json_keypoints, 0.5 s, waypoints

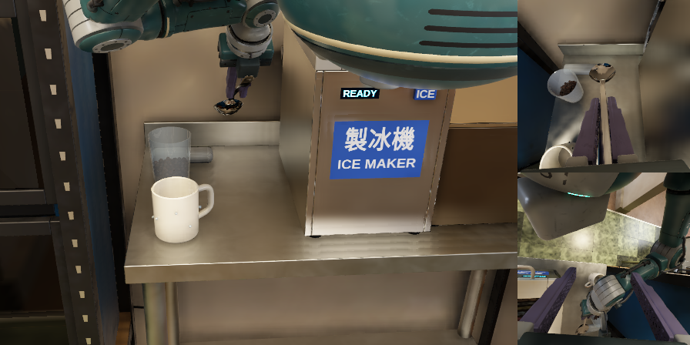R 256 68 484, -34 40 -85, 0 91 42, 80. L 436 146 218, 62 7 -78, 11 -99 -1, 11. Camera -544 209 560, 89 -10 -45, -10 -100 2
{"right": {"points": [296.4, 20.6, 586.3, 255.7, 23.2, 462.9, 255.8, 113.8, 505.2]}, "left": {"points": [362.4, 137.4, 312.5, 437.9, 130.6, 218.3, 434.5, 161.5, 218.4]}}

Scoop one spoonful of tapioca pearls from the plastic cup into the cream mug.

{"right": {"points": [296.5, 20.6, 586.0, 255.8, 23.0, 462.6, 255.9, 113.7, 504.8]}, "left": {"points": [412.7, 201.8, 359.1, 453.0, 202.2, 245.6, 448.2, 221.7, 245.7]}}
